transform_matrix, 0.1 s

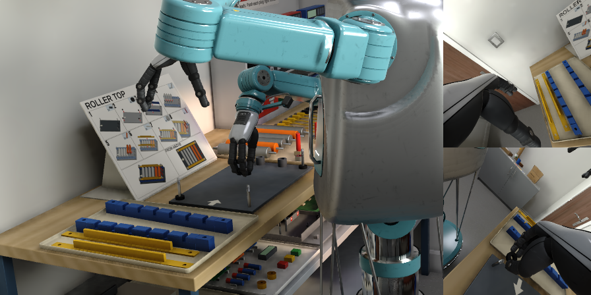R 324 -198 109, 1 0 -100, 35 94 0, 18, tips 15 29 124, 21 63 125, 4 61 125. L 412 89 336, 0 0 -100, -100 0 0, 96, tips 15 12 123, 21 -106 124, 4 -106 125. Base. Camera 69 1482 623, 18 -95 -26, -98 -16 -8
right matrix: -0.939 0.345 0.008 0.324 0.345 0.939 -0.005 -0.198 -0.009 -0.002 -1.000 0.109; gripper: 0.018; thumb: 0.015 0.029 0.124; index: 0.021 0.063 0.125; middle: 0.004 0.061 0.125
left matrix: 0.001 -1.000 -0.001 0.412 -1.000 -0.001 0.000 0.089 0.000 0.001 -1.000 0.336; gripper: 0.096; thumb: 0.015 0.012 0.123; index: 0.021 -0.106 0.124; middle: 0.004 -0.106 0.125
base: 0.000 0.000 0.000

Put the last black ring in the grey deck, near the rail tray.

right matrix: -0.941 0.338 0.004 0.321 0.338 0.941 0.001 -0.197 -0.003 0.002 -1.000 0.108; gripper: 0.014; thumb: 0.016 0.031 0.124; index: 0.021 0.061 0.125
left matrix: 0.001 -1.000 0.000 0.412 -1.000 -0.001 0.001 0.089 -0.001 0.000 -1.000 0.336
